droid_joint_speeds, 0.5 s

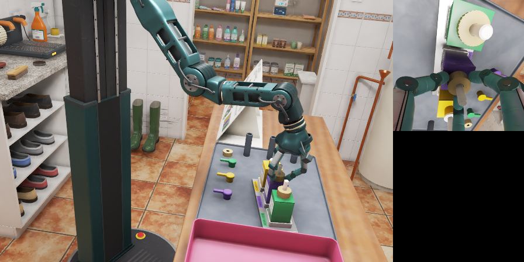R joints -6 35 64 5 -70 170, 598 56 126, -16 -4 -99, -95 -26 17, 38, tips 0 -26 151, 24 14 152, -24 14 152. Torso joints 828. Base. Camera 885 -862 692, -49 76 -44, 82 57 7

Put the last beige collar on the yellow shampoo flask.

[0.01, -0.10, 0.45, 0.14, -0.25, -0.23, 0.67, 0.000, -0.012, 0.002, 0.009, 0.004, 0.002, -0.008, 0.005, 0.000, 0.000, 0.000, 0.000, 0.000]
